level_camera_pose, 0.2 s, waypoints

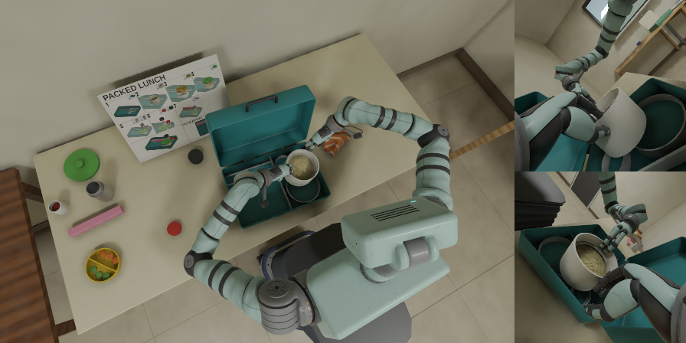R 265 935 418, 0 100 0, -90 0 -45, 24, tips 13 21 105, 17 58 106, 3 58 105. L 157 938 310, 41 88 25, -75 48 -45, 0, tips 11 -33 104, 18 -44 104, 1 -46 106. Base. Camera 1823, 5 95 32, 100 -5 0
R566734355500600500410500455024t500500500i500500500m500500500 L539734328541588525425548455000t500500500i500500500m500500500 B500500500

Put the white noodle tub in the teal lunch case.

R566734354500600500410500456024 L541734324541587525425548454000t507468482i498519490m503512493 B500501500
